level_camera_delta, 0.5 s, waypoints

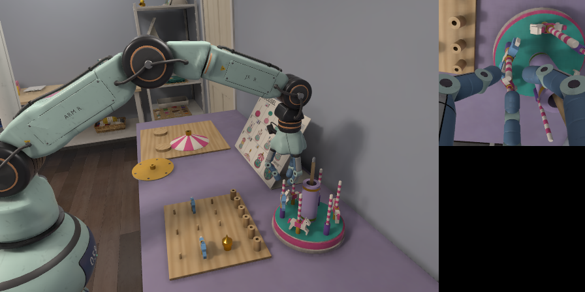R 168 432 697, -1 100 3, 99 1 -12, 26, tips 0 -21 147, 18 11 147, -18 11 147. Base. Camera 616, -2 42 91, 100 5 0

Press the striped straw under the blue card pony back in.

R497485500497500499501i500500500m500500500 B500500500
